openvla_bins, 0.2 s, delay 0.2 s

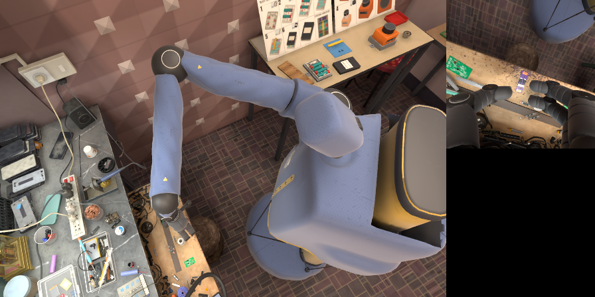R -179 331 1130, 6 47 88, 67 64 -38, 28, tips 0 -26 158, 15 24 160, -15 25 160. Base. Camera 1849, -6 -47 -88

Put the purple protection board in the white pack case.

128 134 137 128 128 128 47 128 128 128 128 128 128 128 128 128 128 128 128
